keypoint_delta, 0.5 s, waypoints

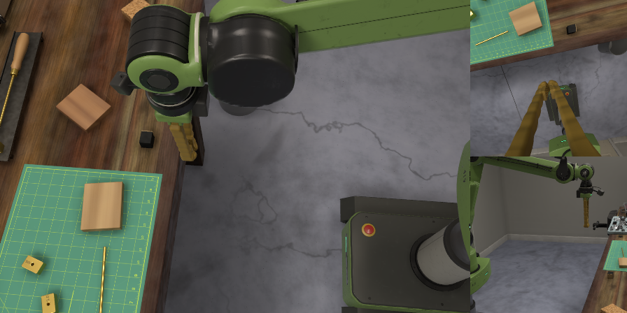R -86 670 321, 1 100 -1, 8 1 100, 0. Camera 1795, -1 91 42, 100 1 0

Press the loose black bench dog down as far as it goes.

R380599618500501495501501504
